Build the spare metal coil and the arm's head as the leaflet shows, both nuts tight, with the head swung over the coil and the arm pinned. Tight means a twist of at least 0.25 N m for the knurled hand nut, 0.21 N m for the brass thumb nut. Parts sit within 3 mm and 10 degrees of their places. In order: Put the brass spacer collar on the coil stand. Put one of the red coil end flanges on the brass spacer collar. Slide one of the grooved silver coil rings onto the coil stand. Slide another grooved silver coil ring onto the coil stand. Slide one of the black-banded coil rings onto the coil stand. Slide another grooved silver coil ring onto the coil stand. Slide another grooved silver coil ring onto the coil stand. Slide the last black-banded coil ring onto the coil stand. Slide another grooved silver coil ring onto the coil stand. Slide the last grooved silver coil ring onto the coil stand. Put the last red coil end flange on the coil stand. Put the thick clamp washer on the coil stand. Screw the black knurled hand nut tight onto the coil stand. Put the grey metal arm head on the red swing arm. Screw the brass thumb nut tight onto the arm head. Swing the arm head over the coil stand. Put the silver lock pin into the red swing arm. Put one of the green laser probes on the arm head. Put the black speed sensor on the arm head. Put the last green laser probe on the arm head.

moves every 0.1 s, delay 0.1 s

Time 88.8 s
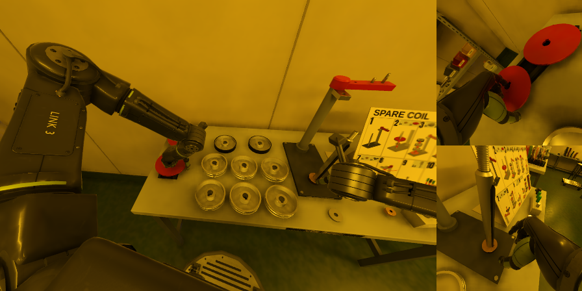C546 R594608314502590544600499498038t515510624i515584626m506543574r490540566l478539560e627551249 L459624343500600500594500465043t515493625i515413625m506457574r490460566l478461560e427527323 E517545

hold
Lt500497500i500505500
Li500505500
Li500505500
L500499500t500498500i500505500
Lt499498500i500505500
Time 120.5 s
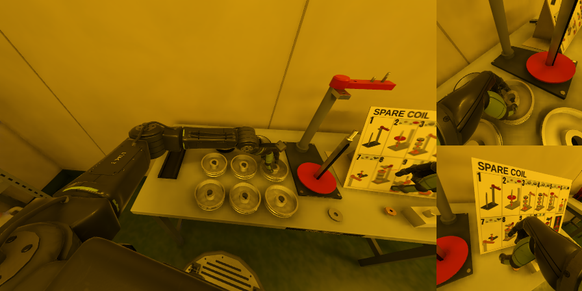C546 R635596308479591535571490569029t515516624i515577626m506543574r490541566l478540559e629552196 L557622339533590472436500423016t515474624i515429625m506456570r490460563l479461557e449574328 E517545

Lm500500497r500500497l501499498
Lm500500497r500500497l500500498
hold
Lm500500497r500499497l500500498
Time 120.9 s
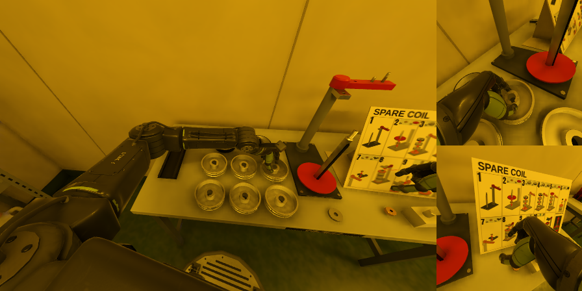C546 R635596308479591535571490569029t515516624i515577626m506543574r490541566l478540559e629552196 L557622340533590472436500423016t515474624i516429625m506456566r490460559l479460553e449574328 E517545

hold
L499497499
L499487499m500499498r499499499l500499499
L499475499
L500463499500496499500e499481504
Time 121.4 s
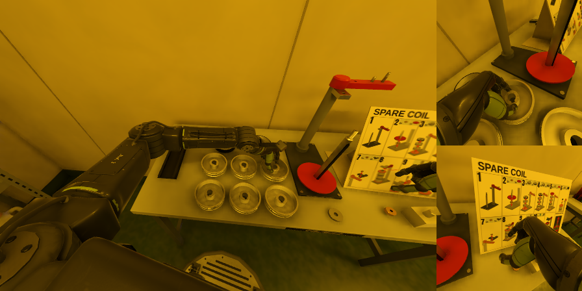C546 R635596307479591535571490569029t515516624i515577626m506543574r490541566l478540559e629552196 L557619339533590472436500423016t515474624i516429625m507456563r490459557l479460552e449572328 E517545

L500455499500492499500r500499499l500499499e503475505
L502451497500490500500
L504450494500488500500
L507450493501487500500
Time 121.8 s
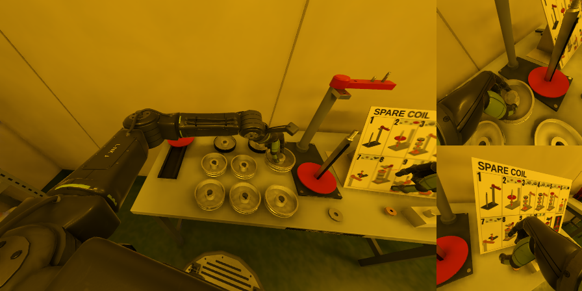C546 R635595307479591535571490569029t515516624i515577626m506543574r490541566l478540559e629552196 L558600339537590476446500416016t515474624i516429625m507455563r490458556l478458551e451561330 E517545

L510451492501487500500
L512452490500487500500e526470498
L513452489500487500500e526468496
L514453488500487500500e529467493
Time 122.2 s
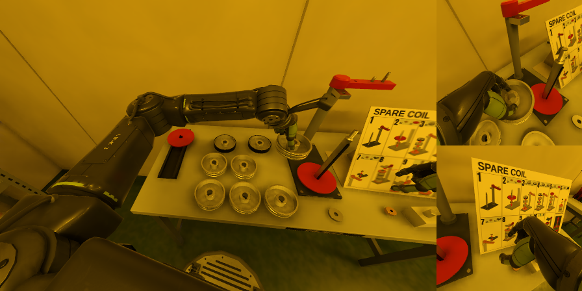C546 R635596308479591535571490569029t515516624i515577626m506543574r490541566l478540559e629552196 L564579335541590484464500407016t515474624i516429625m507455563r490458556l478458551e461548329 E517545

L515455488500487500500e531468490
L516456487500488500500t504479494r500499500e534468486
L516460487500488500500e531471484
L512470489500491500500e524478486
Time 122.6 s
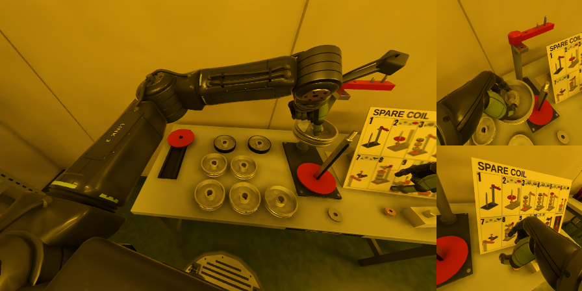C546 R635596308479591535571490569029t515516624i515577626m506543574r490541566l478540559e629552196 L571560331543590492483500401016t515473624i516429625m507455563r490457556l478458551e474535324 E517545

L507480493501495500500e515481489
L503490497500497500500e507488493
R498499500
hold
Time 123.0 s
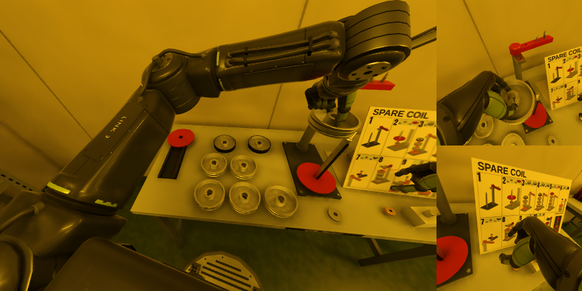C545 R635596308479591535571490569029t515516624i515577626m506543574r490541566l478540559e629552197 L574553329543590496491500400016t516473624i516429625m507455563r490457556l478458551e478530321 E517545

hold
hold
L512498498e510491492
L526498497e522481482
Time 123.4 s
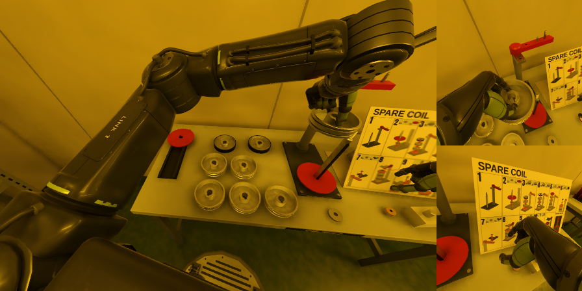C546 R635596308479591535571490569029t515516624i515577626m506543574r490541566l478540559e629552197 L575553329543590496491500400016t516473624i516429625m507455563r490457556l478458551e480528320 E517545

L535498496501500501500e531477474
L537499496e536483471
L528505497
L516513499
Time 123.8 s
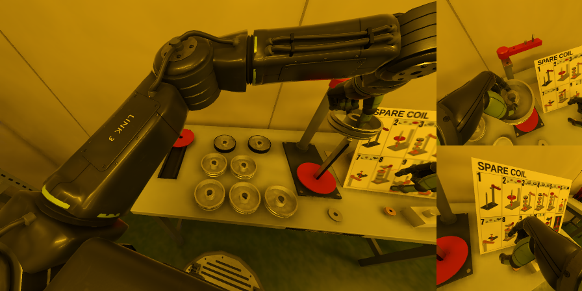C545 R635596308479591535571490569029t515516624i515577626m506543574r490541566l478540559e629552197 L591554327542591496490500400016t516473624i516429625m507455563r490457556l478458551e492522310 E517545

L506518500
L500520500
L498518499500500500500
L498514499
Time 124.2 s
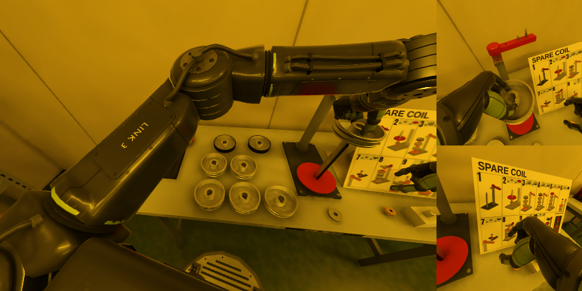C546 R634596308479591535571490569029t515516624i515577626m506543574r490541566l478540559e629552197 L594563327542591496490500400016t516473624i516429625m507455563r490457556l478458551e494527311 E517545

L499511499
L499512500
L499517500
L499525500
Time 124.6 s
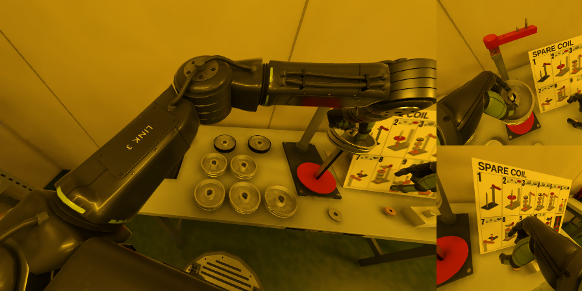C545 R635596308479591535571490569029t515516624i515577626m506543574r490541566l478540559e629552197 L594568327542591496490500400016t516474624i516429625m507455563r490457556l478458551e494529312 E517545

L500536500
L500544500e505532506
L499547500e504542507
L499548501e503546505
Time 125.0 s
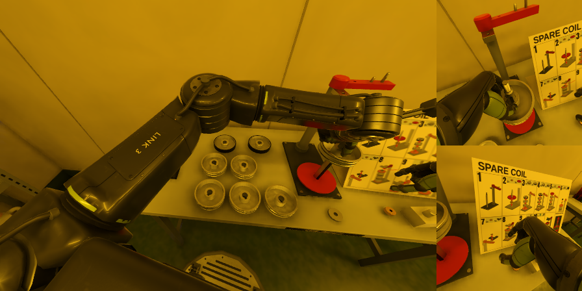C545 R635596308479591535571490569029t515516624i515577626m506543574r490541566l478540559e629552197 L594586327542591496490500400016t515474624i516430625m507455563r490457556l478458551e495543315 E517545

L499547501501499500500e504542501
L499545500e502541498
L500538500e502536496
L500529500e502527495
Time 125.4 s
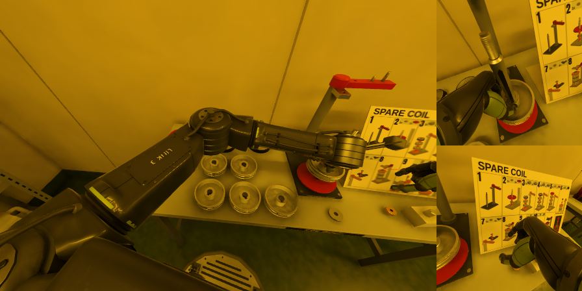C545 R635595308479591535571490569029t515516624i515577626m506543574r490541566l478540559e629552197 L594607327542591496491500400016t515474624i516430625m507455563r490457556l478458551e495561315 E517545

L499519500e501520496
L499511500e501514497
hold
hold
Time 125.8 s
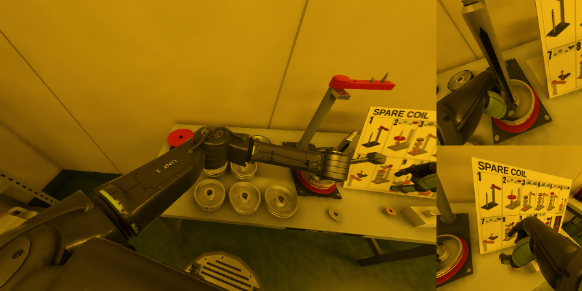C545 R635596308479591535571490569029t515516624i515577626m506543574r490541566l478540559e629552197 L594614327542591496491500400016t516474624i516430625m507455563r490457556l478458551e495567315 E517545

L500501501
hold
L499498500i501519495
hold
hold
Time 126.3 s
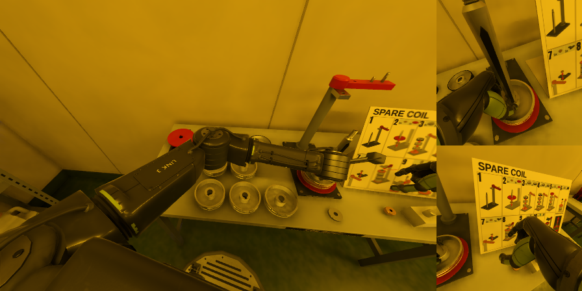C545 R635596308479591535571490569029t515516624i515577626m506543574r490541566l478540559e629552197 L594614327542591496491500400016t516474624i515430625m507455563r490457556l478458551e495567315 E517545

hold
hold
L499498500
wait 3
L499499500t502484495i503515496
L499500500t501494499i501505499
L499501500t500501500i500499500
L500501500t500503500i499497500
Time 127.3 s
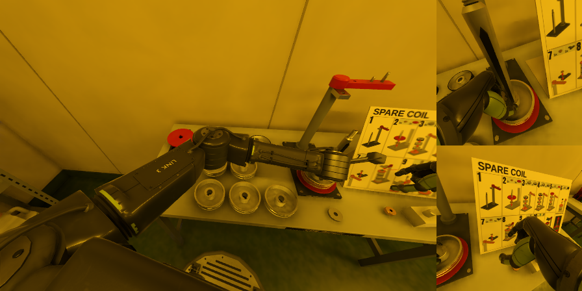C545 R635595308479591535571490569029t515516624i515577626m506543574r490541566l478540559e629552197 L594614327542591497491500400018t516475624i515429625m507455563r490457556l478458551e495567315 E517545

Lt500505500i500495500
Lt499516500i500484500m500501505r500502504l500502504
Lt499516499i500489500m500502507r500501503l500501503
Lt499510500i500493500m500501509r500502507l501502506
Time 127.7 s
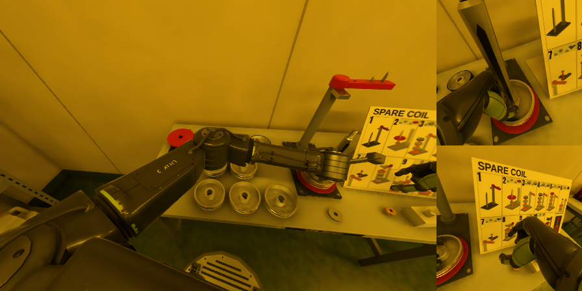C545 R635596308479591535571490569029t515516624i515577626m506543574r490541566l478540559e629552197 L594615327542591497491500400033t515485625i514419625m507456565r490458558l478460553e495567314 E517545

Li501499500m500500506
Lt500499500m500499504r500500504l500500503
Lr500500502l500500502
Lr500500502l500500502
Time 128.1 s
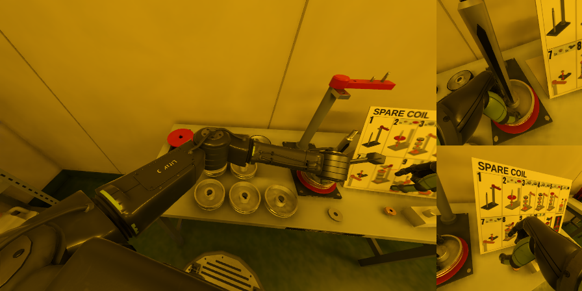C545 R635596308479591535571490569029t515516624i515577626m506543574r490541566l478540559e629552197 L594615327542591497491500400040t515491624i515416625m507456573r490459564l478460557e495567314 E517545

L498497500m500500501
L496489500r500500502
L491481500
L477479501
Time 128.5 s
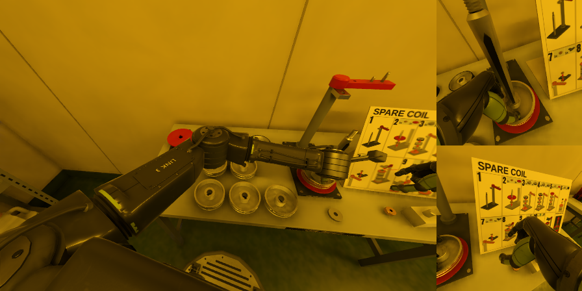C545 R634596308479591535571490569029t515516624i515577626m506543574r490541566l478540559e629552197 L592611327542591497491500400040t515491624i515415625m506456574r490459566l479461559e493565316 E517545

L464480500
L459484491500501500500e467492519
L460488481500503500500e471494515
L461493473499503500500e473497512
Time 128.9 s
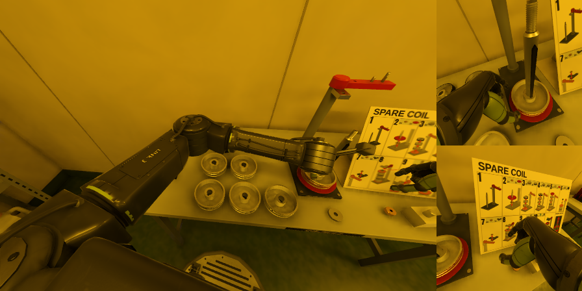C546 R635595308479591535571490569029t515516624i515577626m506543574r490541566l478540559e629552197 L578605325542591497490501401040t515491624i515415625m506456574r490459566l479461559e483563322 E517545

L462496470499503499500
L462498469500503499500
L463502470500503500500
L470513475
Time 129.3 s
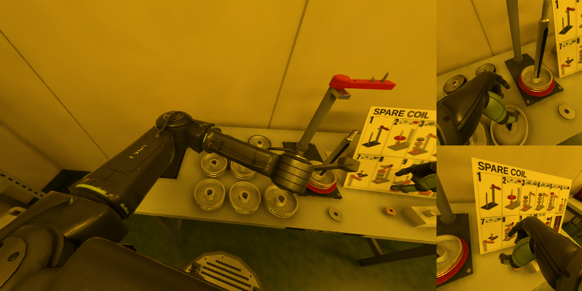C545 R635595308479591535571490569029t515516624i515577626m506543574r490541566l478540559e629552197 L560603311544590494485501401040t515491624i515415625m506456574r490459566l479461559e469564327 E517545

L479522482499502500500e491512500
L489523490e493511500
L496518496e498509499
L498510499
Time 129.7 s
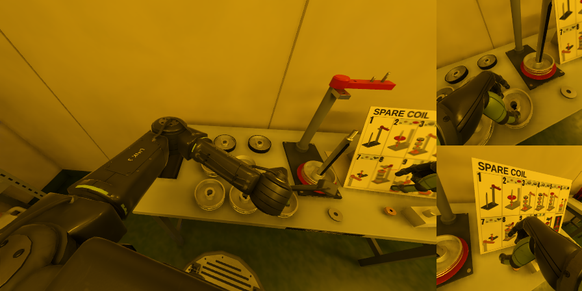C545 R635595308479591535571490569029t515516624i515577626m506543574r490541566l478540559e629552197 L554613306543590493483500401040t515491624i515415625m506456574r490459566l479461559e466569327 E517545

L499503500
hold
hold
hold
L499508499t500495500i500505500
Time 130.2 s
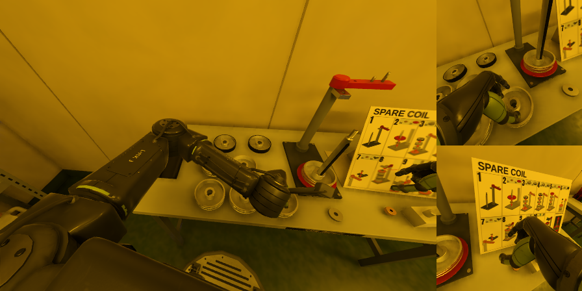C545 R635595308479591535571490569029t515516624i515577626m506543574r490541566l478540559e629552197 L554614306543590493484500401040t515491624i515415625m506456574r490459566l479461559e466569327 E517545

L498517499
L498519499501499500500i500505500
L498516500t500496500i500505500
L499510499
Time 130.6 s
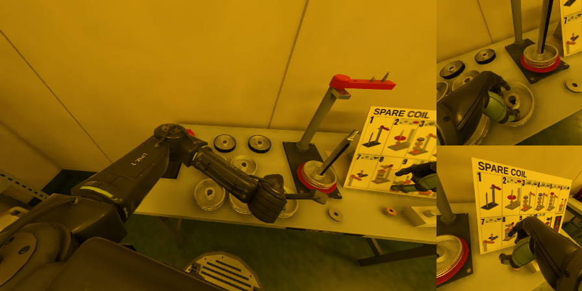C545 R635595308479591535571490569029t515516624i515577626m506543574r490541566l478540559e629552197 L554621305543590493484500401032t515486624i515421625m506456574r490459566l479461559e466574326 E517545

Lt500499500i500502500
Lt501492499i501509499m500500498r500500498l500500499
Lt500497500i500504500m499500500r500501500l501500500
Lt500497500i500503500m500500501l500500501
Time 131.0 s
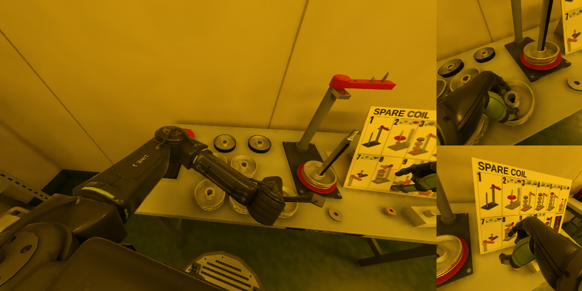C545 R635595308479591535571490569029t515516624i515577626m506543574r490541566l478540559e629552197 L554622305543590494484500401023t515480624i516428625m506456573r490459565l479461559e466575326 E517545

Lt499498501i499498501m500500501r500500501
Lt500497500
Lt500496500i500499500
Lt500495500
hold
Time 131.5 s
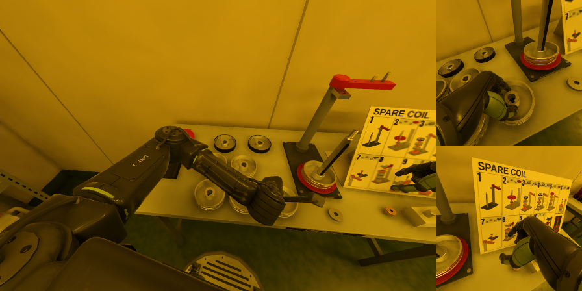C545 R635595308479591535571490569029t515516624i515577626m506543574r490541566l478540559e629552197 L554622305543590494484500401019t515476625i515426625m506456574r490460566l478461560e466575326 E517545

Lt500501500i500502500
Lt500494499i500508499m500500499r500500499l501500499
Lt501486497i501516497m500500497r500500497l501500497
Lt502478494i503522494
Lm500500497r500500497
Lt502478494i503522494m500500497r500500497l500500498
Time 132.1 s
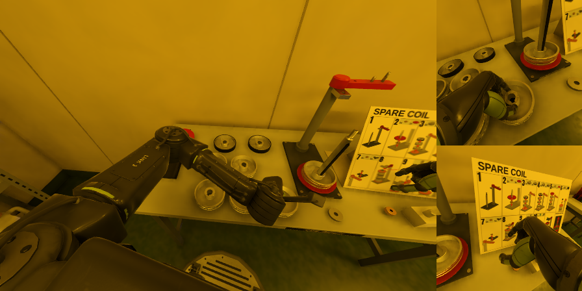C545 R635595308479591535571490569029t515516624i515577626m506543574r490541566l478540559e629552197 L554622305543590494484500401016t515474624i515430625m506456572r490460564l479461558e466575326 E517545

Lm500500497l501500498
Lm500500497r500500497l501500498
Lm500500497r500500497l500499498
hold
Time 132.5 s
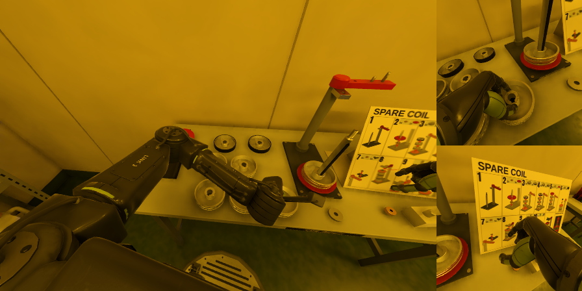C545 R635595308479591535571490569029t515516624i515577626m506543574r490541566l478540559e629552197 L554622305543590494484500401016t515474624i516430626m506456568r491460560l479461555e466575326 E517545

Lm500500497r500499497l500500498
L499497500m500500497l500499498
L499487500e502491502
L499473500t502479493m500499498r499499499l500499498e503484503
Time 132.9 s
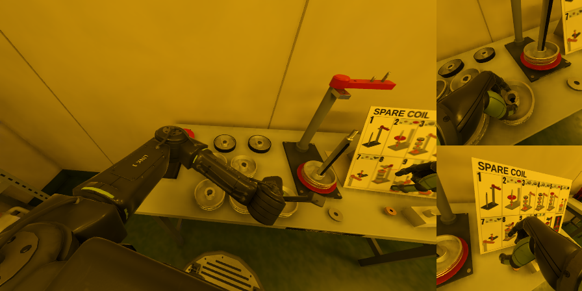C545 R635595308479591535571490569029t515516624i515577626m506543574r490541566l478540559e629552197 L554620305543590493484500401016t515474624i516430626m506456564r491459557l479459552e466573326 E517545

L501461501e504478504
L502453502499499500500e506473504
L504449505r500499499e506473503
L507448508500499500500e508472501
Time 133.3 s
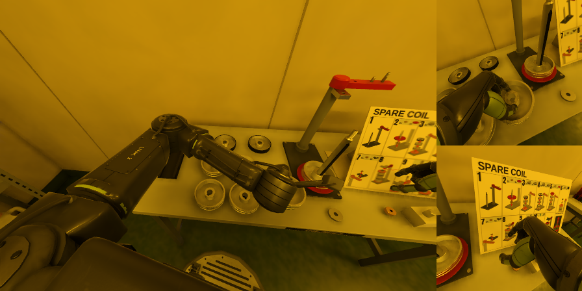C545 R635596308479591535571490569029t515516624i515577626m506543574r490541566l478540559e629552197 L555602307543590493486500401016t515474624i516430626m506455563r490458557l478459551e467563328 E517545

L510449511e507472501
L512451514500499499500e509473499
L514452516500498499500e510474497
L515453518e510473496
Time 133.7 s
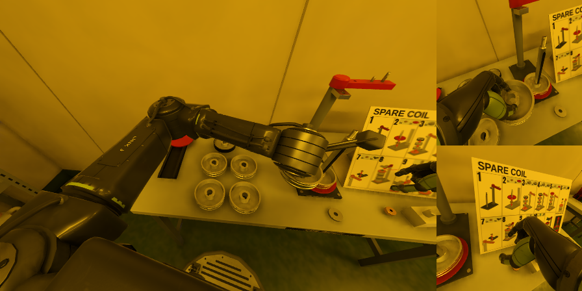C545 R635596308479591535571490569029t515516624i515577626m506543574r490541566l478540559e629552197 L561580313544590495488500401016t515474624i516430626m506455563r490458556l478459551e471551328 E517545

L516456520500499500500e510475495
L518456521500499500500
L519458521
L518463521500499499500e514474490
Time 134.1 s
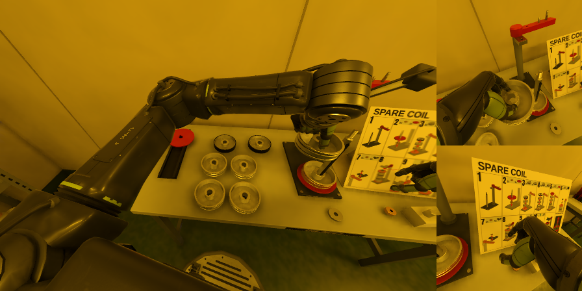C545 R635596308479591535571490569029t515516624i515577626m506543574r490541566l478540559e629552197 L569562323543590495489500401016t515474624i516430626m506455563r490458556l478459551e476540325 E517545

L513471517t503479494r500499500l500499500e507472491
L508480511501499499500e504476492
L503489505e503487495
L500496501e502496498
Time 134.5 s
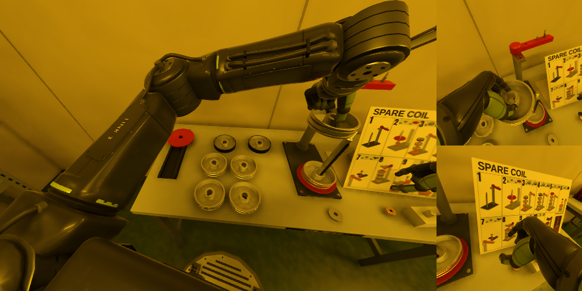C545 R635596308479591535571490569029t515516624i515577626m506543574r490541566l478540559e629552197 L574553329544590496490500400016t515474624i516430626m506455563r490457556l478458551e478531322 E517545

hold
hold
hold
L511498498e510490492
L524499497501499500500e520481483
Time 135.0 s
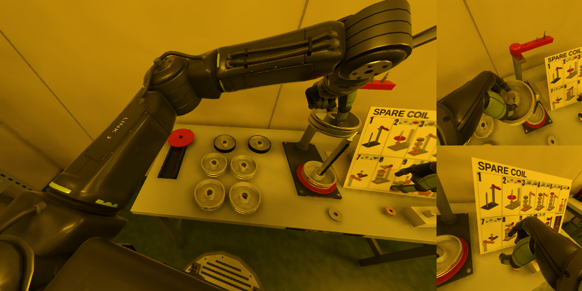C546 R635596308479591535571490569029t515516624i515577626m506543574r490541566l478540559e629552197 L575553329544590496490500400016t515474624i516430626m506455563r490457556l478458551e480529320 E517545

L533498496e530478476
L536499496501499500500e534483473
L530503497501499499500e529495479
L520510498501499499500e522505487
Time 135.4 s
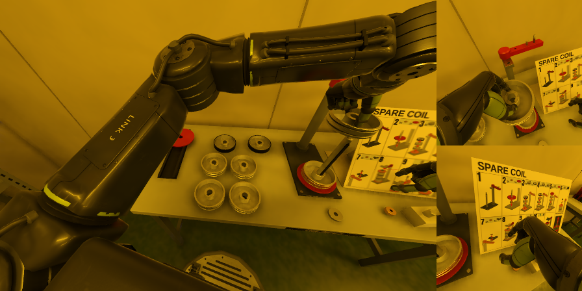C545 R635596308479591535571490569029t515516624i515577626m506543574r490541566l478540559e629552197 L590554327543590497491501400016t515474624i516430626m506455563r490457556l478458551e492523311 E517545

L509517499e512509495
L501520499
L498517499t504479494
L498513500
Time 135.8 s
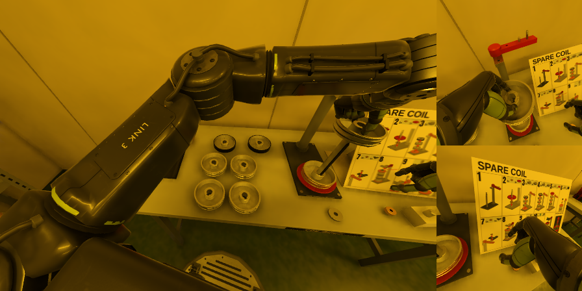C545 R634595308479591535571490569029t515516624i515577626m506543574r490541566l478540559e629552197 L594562327544590498492502400016t515474624i516430626m506455563r490457556l478458551e494527310 E517545

L499512500
L499512499
L499513499
L499517500
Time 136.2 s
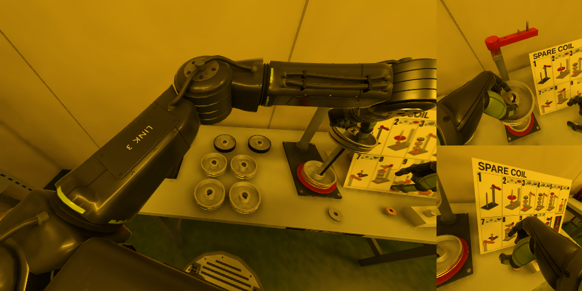C545 R635595308479591535571490569029t515516624i515577626m506543574r490541566l478540559e629552197 L594567327544590498492502400017t516474624i515430625m506455563r490457556l478458551e494530312 E517545

L500527500
L500535500
L500542500e505533506
L500545500e504539506
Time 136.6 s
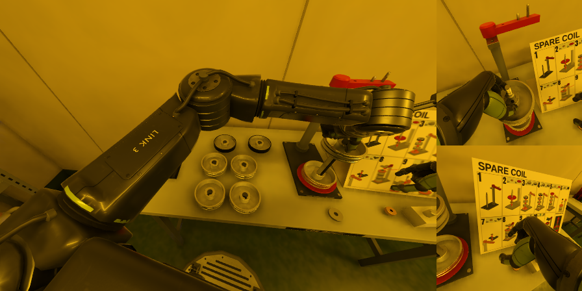C545 R635595308479591535571490569029t515516624i515577626m506543574r490541566l478540559e629552197 L594581327543590498492502400017t515475624i515431625m506455563r490457556l478458551e495539315 E517545

L500546500e503543504
Re500500500 L500543500e503541501
L500536500e502532499
L500526500e504525497
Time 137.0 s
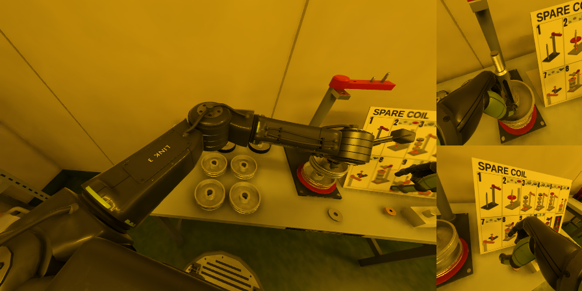C545 R635596308479591535571490569029t515516624i515577626m506543574r490541566l478540559e629552197 L594599327544590498492501400017t515475624i515431625m506455563r490457556l478458551e495553316 E517545

L500516500e503520497
L500510500e503514497
L500505500
L500500500
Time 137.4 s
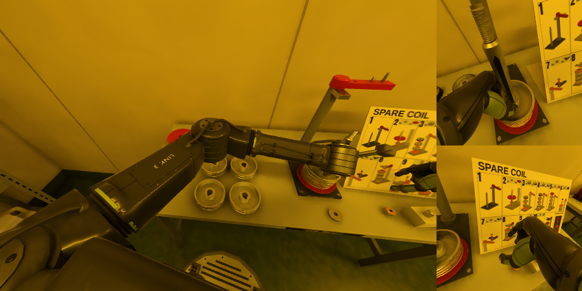C545 R635596308479591535571490569029t515516624i515577626m506543574r490541566l478540559e629552197 L594608327544590498492501400017t515475624i515431625m506455563r490457556l478458551e495562315 E517545

hold
hold
L499498500
hold
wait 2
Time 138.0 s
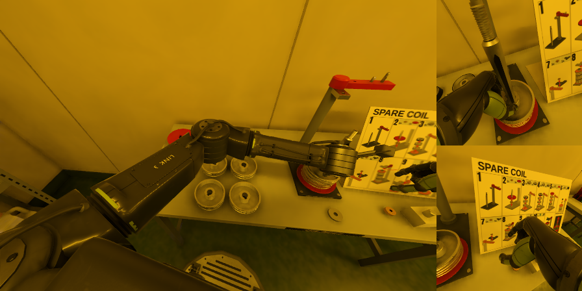C545 R635596308479591535571490569029t515516624i515577626m506543574r490541566l478540559e629552197 L594608327544590498492501400017t516475624i516431625m506455563r490457556l478458551e494562316 E517545

L499498499
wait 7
L499499499t502482495i502516495
L500500500t501493499i501506499
L501501500t500501500i500499500
Lt500503500i500497500
Lt500505500i500495500
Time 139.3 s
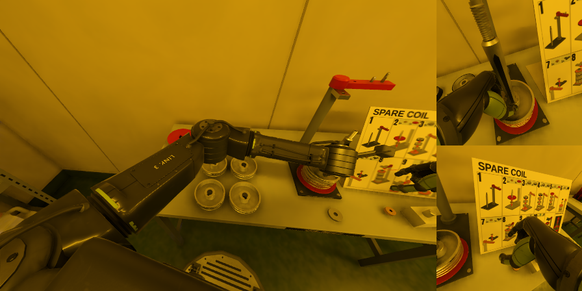C545 R635596308479591535571490569029t515516624i515577626m506543574r490541566l478540559e629552197 L594608327544590498492501400019t515476625i516429626m506455563r490457556l478458551e495562315 E517545

Lt500516500i500485500m500501505r500500503l500500502
Lt500514500i500488500m500502507r500502506l501502505
Lt500509500m500501509r500501504l501503505
Lm500500506r500503504l501502505
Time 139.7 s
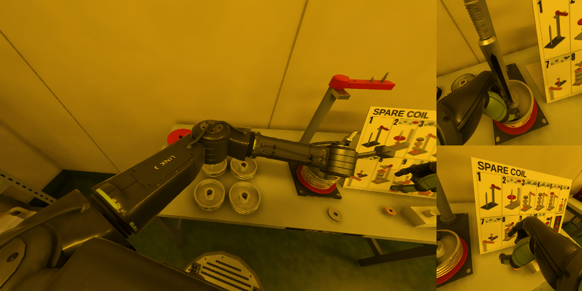C545 R635596308479591535571490569029t515516624i515577626m506543574r490541566l478540559e629552197 L594608327544590498492501400037t515488625i515417626m506457567r490458559l478458553e495562315 E517545

Lm500499504r500501504l500500503
Lm500500502r500502503l500500502
Lr500500502l500500502
L498497500m500500501r500500502
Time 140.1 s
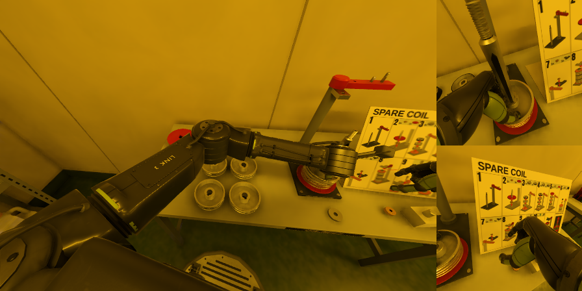C545 R635596308479591535571490569029t515516624i515577626m506543574r490541566l478540559e629552197 L594608327544590498492501400040t515491625i516415625m506457573r490460564l479460558e495562315 E517545

L496490500
L491481500
L478478501
L464480504l500501500e470489519
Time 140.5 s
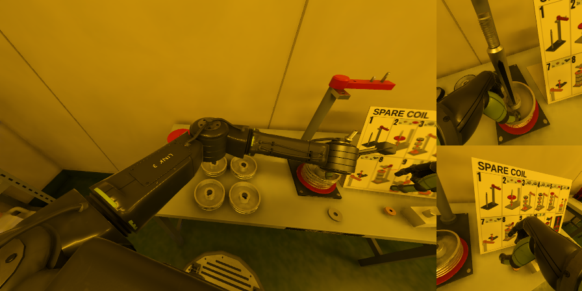C545 R634596308479591535571490569029t515516624i515577626m506543574r490541566l478540559e629552197 L591603327544590498492502400040t515491625i516415625m506456574r490460566l479460559e490560318 E517545

L457487513500504500500e460492522
L457493523500507500500e453498521
L462499531499509500500e453501517
L467502537499510500500e458502512
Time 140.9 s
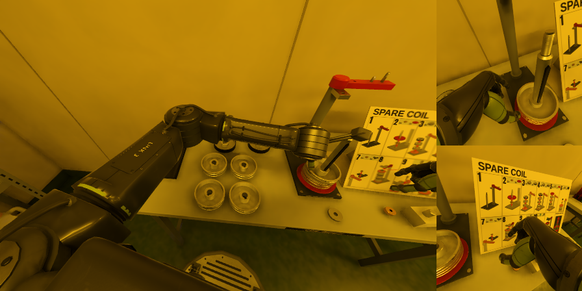C545 R635596308479591535571490569029t515516624i515577626m506543574r490541566l478540559e629552197 L574599335544590495485502401040t515491625i516415625m506456574r490460566l478461559e471558327 E517545

L471503541499511501500e463503508
Re500501500 L473503542499511500500e467502506
L475505543499510500500e471502503
Re500502500 L476505544500510500500e479503502
